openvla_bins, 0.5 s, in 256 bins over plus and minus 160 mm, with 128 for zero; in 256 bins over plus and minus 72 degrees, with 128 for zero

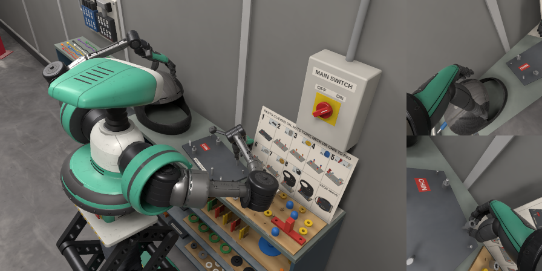R 152 84 1535, 1 79 62, 42 -56 71, 14, tips 15 32 124, 24 62 126, 6 60 125, -10 43 57, -21 42 52. L -182 -256 1584, -1 78 62, -86 32 -41, 96, tips 15 12 123, 21 -106 124, 4 -106 125, -13 -107 122, -28 -104 102. Base. Camera 1095, 0 -78 -62

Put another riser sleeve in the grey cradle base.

128 129 129 128 128 128 0 127 126 129 128 129 128 129 129 128 128 128 130 128 127 130 128 128 128 128 128 128 255 128 128 128 128 128 128 128 128 128 128 128 128 128 128 128 128 128 128
